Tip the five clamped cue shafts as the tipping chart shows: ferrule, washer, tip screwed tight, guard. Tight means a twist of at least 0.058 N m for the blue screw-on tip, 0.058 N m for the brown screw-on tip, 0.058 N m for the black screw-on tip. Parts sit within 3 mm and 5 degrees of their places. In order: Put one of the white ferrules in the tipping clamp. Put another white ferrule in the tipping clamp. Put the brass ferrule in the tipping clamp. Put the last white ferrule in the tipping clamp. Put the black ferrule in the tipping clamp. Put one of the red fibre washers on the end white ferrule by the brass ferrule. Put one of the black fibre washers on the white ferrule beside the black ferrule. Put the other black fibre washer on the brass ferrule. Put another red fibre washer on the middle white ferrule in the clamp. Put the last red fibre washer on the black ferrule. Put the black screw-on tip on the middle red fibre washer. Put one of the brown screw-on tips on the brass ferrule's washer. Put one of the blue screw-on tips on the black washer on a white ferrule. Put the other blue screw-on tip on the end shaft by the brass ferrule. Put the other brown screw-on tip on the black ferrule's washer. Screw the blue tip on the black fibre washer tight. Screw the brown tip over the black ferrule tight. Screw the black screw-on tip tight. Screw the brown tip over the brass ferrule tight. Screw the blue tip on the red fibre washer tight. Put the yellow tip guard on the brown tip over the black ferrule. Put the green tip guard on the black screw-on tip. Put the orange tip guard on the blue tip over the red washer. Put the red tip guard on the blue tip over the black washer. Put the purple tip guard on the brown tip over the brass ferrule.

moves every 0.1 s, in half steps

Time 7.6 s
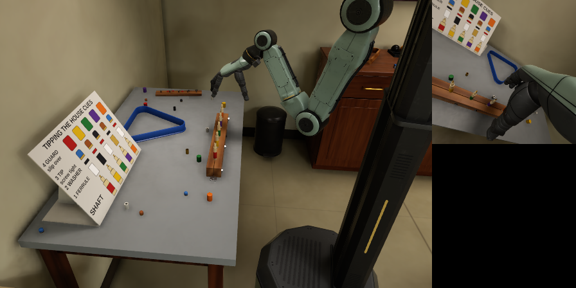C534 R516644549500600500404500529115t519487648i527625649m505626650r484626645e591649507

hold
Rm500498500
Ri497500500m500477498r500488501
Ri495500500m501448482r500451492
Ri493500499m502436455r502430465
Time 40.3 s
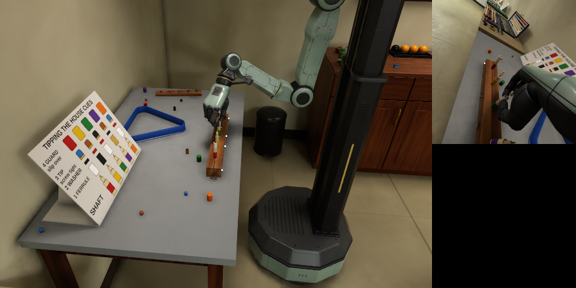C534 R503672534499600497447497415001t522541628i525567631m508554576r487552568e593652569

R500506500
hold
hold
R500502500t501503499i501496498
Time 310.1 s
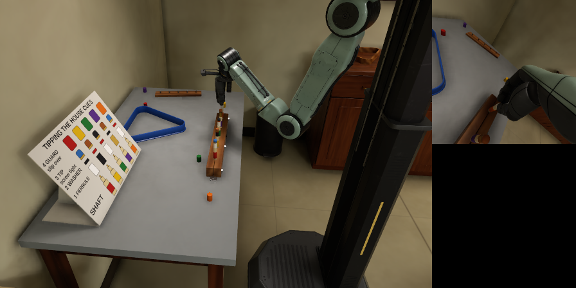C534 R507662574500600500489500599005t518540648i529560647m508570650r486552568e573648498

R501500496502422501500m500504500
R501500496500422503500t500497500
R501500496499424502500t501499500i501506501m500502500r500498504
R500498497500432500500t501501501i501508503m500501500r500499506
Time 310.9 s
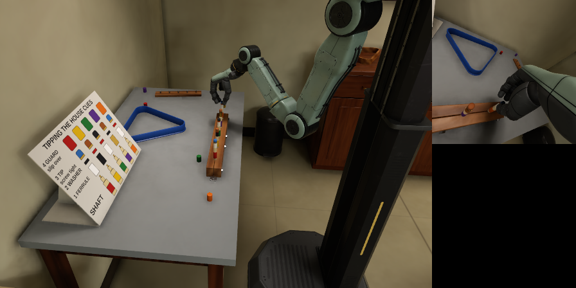C534 R507662573500600500423500563016t519538649i530573650m508574650r487549577e579649500

Rt500503500i500498500m500498500r500499503
Rt500505500i500497501m500495500
Rt500505500i500496500m500495500
Rt500500499i500495500m500495500
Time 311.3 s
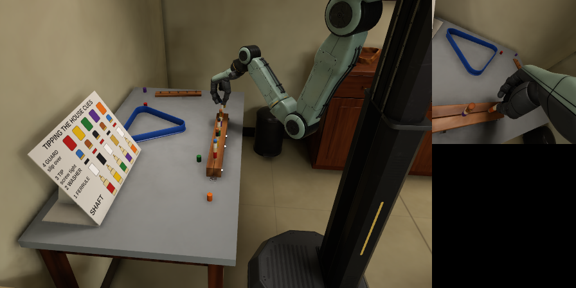C534 R507662573500600500423500563010t519541649i531571650m508570650r487548580e579649499

Rt500499500i500494500m500494500
Rm500494500
Ri500494500m500500499
Rt501511497i499496498m499496497r500500499
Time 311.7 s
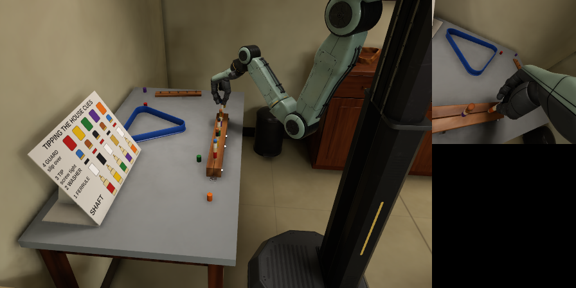C534 R507662573500600500423500563007t519539649i531564650m509567651r487548580e579649500

Rt502520493i498493496m499492495r500500496
Rt502521492i498494496m499490495
R499500502500504500500t500511497i500500499m499493497r500500496
R497498500500514500500t500512496i500501500m499491496r500500497
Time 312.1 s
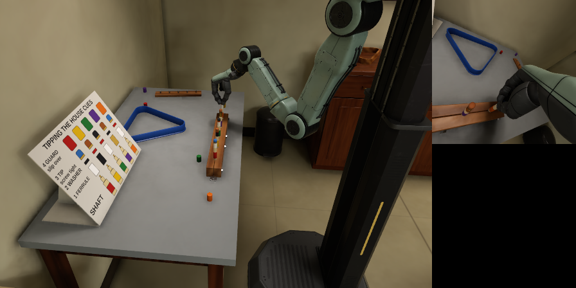C534 R507662573500600500423500564000t521544648i529558647m508567650r487548576e579649499

R496498502500528500500t500514495i500500501m499490496r500500497
R498500503500550500500t500512496i500499500m500491496r500500497
R499500504502566501500t500510497i500501500m500493497r500501497
R499500504501572498500t500513496i500500499m500492496r500501497
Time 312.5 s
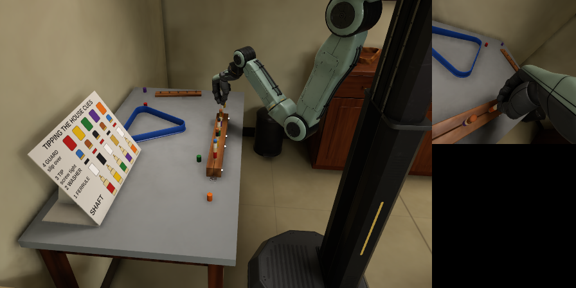C534 R507662573499600500450500587001t519543648i529559647m509568650r487549572e578649497

R501500506501574498500t501516495i500499500m499490496r500501497
R501500506500574500500t502518494i500497499m499489495
R502500504500566500500t503520493i499497499m498488494r500501498
R499498504501538498500t504521492i499497499m498487494r500502499
